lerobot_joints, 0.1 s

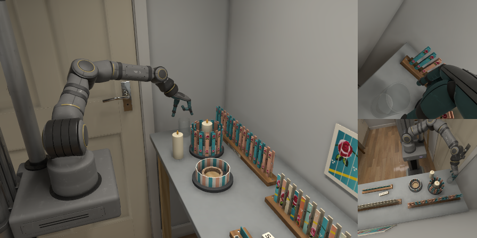R joints -82 62 -64 77 35 42 34, 514 344 114, -1 -1 -100, 99 -11 -1, 51, tips 12 -5 105, 13 80 106, 5 36 62. Torso joints 586. Base. Camera 155 -752 634, 27 86 -43, 95 -31 -2
{"j1.pos": -81.7, "j2.pos": 62.1, "j3.pos": -64.5, "j4.pos": 76.6, "j5.pos": 35.5, "j6.pos": 42.3, "j7.pos": 33.7, "grip.pos": 63, "thumb_x.pos": 12.3, "thumb_y.pos": -4.8, "thumb_z.pos": 104.9, "index_x.pos": 12.9, "index_y.pos": 80.2, "index_z.pos": 106.4, "middle_x.pos": 5.1, "middle_y.pos": 36.4, "middle_z.pos": 62.4, "t1.pos": 585.9, "forward.pos": 0.0, "left.pos": 0.0, "turn_left.pos": 0.0}

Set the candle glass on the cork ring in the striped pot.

{"j1.pos": -80.4, "j2.pos": 63.5, "j3.pos": -63.7, "j4.pos": 74.4, "j5.pos": 35.8, "j6.pos": 42.1, "j7.pos": 34.3, "grip.pos": 63, "thumb_x.pos": 12.4, "thumb_y.pos": -5.0, "thumb_z.pos": 105.0, "index_x.pos": 12.9, "index_y.pos": 83.7, "index_z.pos": 105.2, "middle_x.pos": 5.1, "middle_y.pos": 36.6, "middle_z.pos": 61.6, "t1.pos": 586.0, "forward.pos": -0.1, "left.pos": 0.1, "turn_left.pos": 0.0}
